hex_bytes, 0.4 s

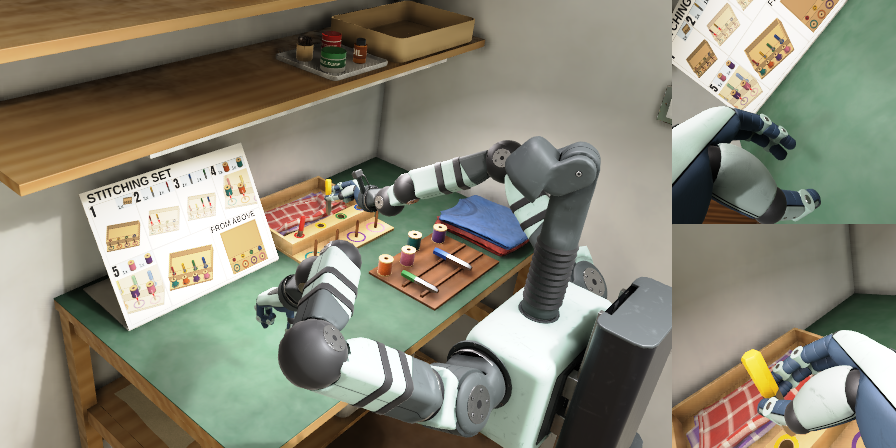R 47 838 1534, -88 42 21, 25 3 97, 8, tips 11 28 105, 19 49 105, 5 49 105, -9 36 46. L -46 846 1016, 0 100 0, 74 0 -67, 40, tips 12 -14 104, 20 -66 105, 6 -66 105, -8 -34 56. Base. Camera 976, 4 51 86, 100 -7 0

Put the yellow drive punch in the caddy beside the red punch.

8097FE8E47D58BA7A4FFF80080080080080080080080080080080080080080080080080080081F800800800800800800800800800800800800800800800
